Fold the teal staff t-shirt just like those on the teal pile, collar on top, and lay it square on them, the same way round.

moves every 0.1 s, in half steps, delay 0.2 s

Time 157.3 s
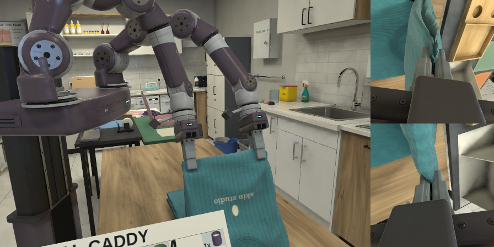C513 R503571423511591459524458413007e468458432 L553573437511591459525457413009e501469476

R493506513 L493508513
R497502507 L495504507502500500500
R498500502
hold
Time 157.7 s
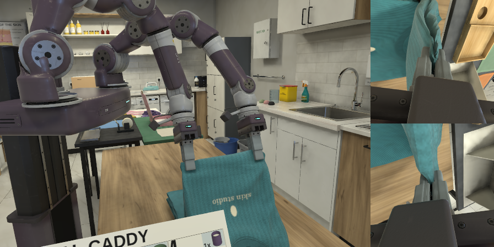C513 R502573426511591460524459412007e468459434 L552575440511591460525458412009e502470477

hold
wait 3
R498498498 L498498498
hold
hold
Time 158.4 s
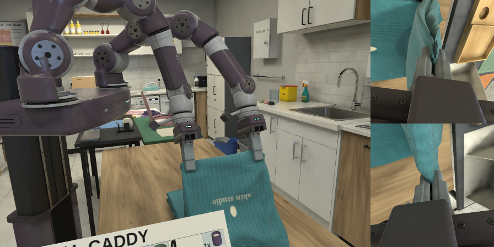C513 R502574426511591460525459412007e468459434 L552575440511591461525459412009e502470477

L498496500
hold
hold
hold
hold
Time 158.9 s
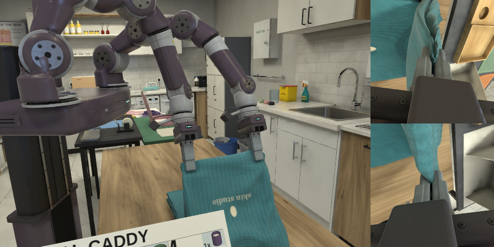C513 R502574426511591460525459412007e468459434 L552575440511591461525459412009e502470477

hold
L498498502
R495504507502498498500 L495502507498498498500
R491508515 L493508513
R492510521 L492512519
R492514523 L492514521502500500500
R492516523502500500500 L492516523
